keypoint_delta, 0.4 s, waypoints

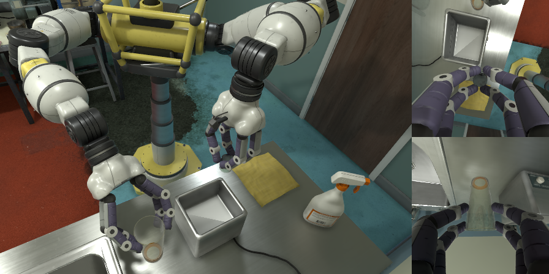R -110 758 354, 51 67 -54, 73 0 69, 58, tips 29 -42 233, 29 42 233, -29 48 234, -29 -49 234. L 119 668 569, -6 99 -8, -66 2 75, 4, tips 29 18 235, 29 -11 234, -29 -18 235, -29 11 234. Camera 895, 5 71 70, 100 -7 0

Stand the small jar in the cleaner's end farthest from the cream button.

R500470500511501509489501489t500506499i500491498m500484497r500517496 L479496415505500497495499501t500500500i500503499m500500500r500497499
